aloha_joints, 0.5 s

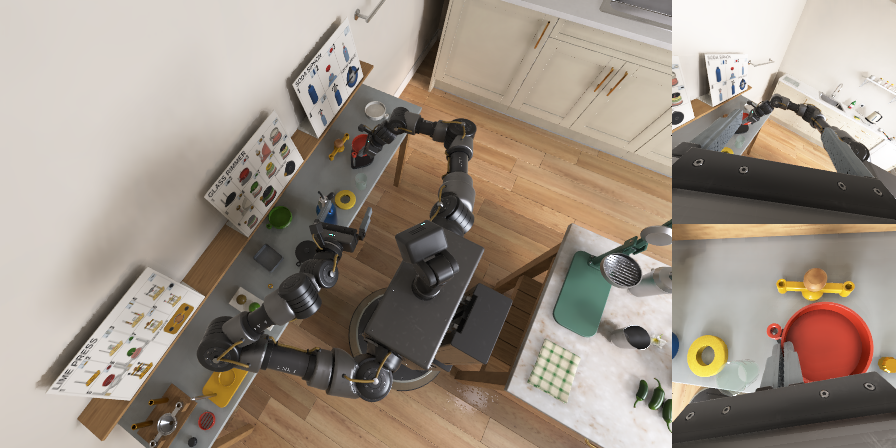R joints 40 73 -45 91 -56 -9 -100, 543 -538 917, 49 15 -86, 28 -96 0, 3. L joints 106 22 -53 140 -52 -18 -27, 326 -82 1391, 17 -97 -18, -96 -21 20, 110. Torso joints 784. Base. Camera 95 249 2250, 25 -30 -92, -85 -51 -7
[1.850, 0.379, -0.925, 2.436, -0.901, -0.314, -0.475, 1.00, 0.704, 1.268, -0.790, 1.588, -0.970, -0.161, -1.747, 0.03, 0.784, 0.000, 0.000, 0.000]

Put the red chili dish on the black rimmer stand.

[1.849, 0.379, -0.925, 2.436, -0.901, -0.314, -0.475, 1.00, 0.621, 1.213, -0.826, 1.502, -0.838, -0.165, -1.833, 0.00, 0.784, 0.000, 0.000, 0.000]
